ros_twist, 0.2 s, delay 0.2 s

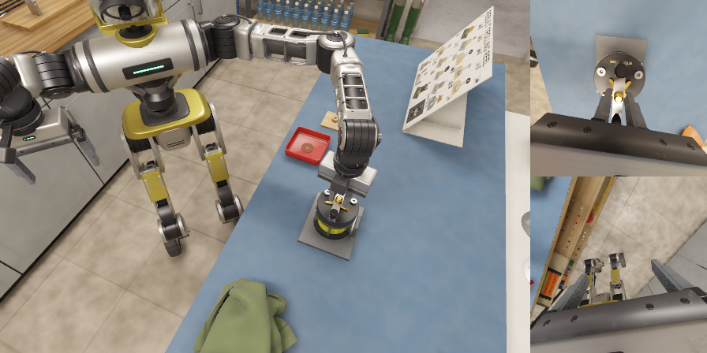R 344 -211 309, 0 0 -100, 0 -100 0, 110. L 530 329 153, 0 0 -100, 80 60 0, 23. Base. Camera 862 25 793, -57 21 -79, 36 93 -2

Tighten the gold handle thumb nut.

right_twist: {linear: {x: 0.000, y: 0.000, z: 0.000}, angular: {x: 0.00, y: 0.00, z: 0.00}}
right_gripper: {position: 0.110}
left_twist: {linear: {x: 0.000, y: 0.000, z: 0.000}, angular: {x: 0.00, y: 0.00, z: 0.00}}
left_gripper: {position: 0.009}
cmd_vel: {linear: {x: 0.000, y: 0.000}, angular: {z: 0.00}}
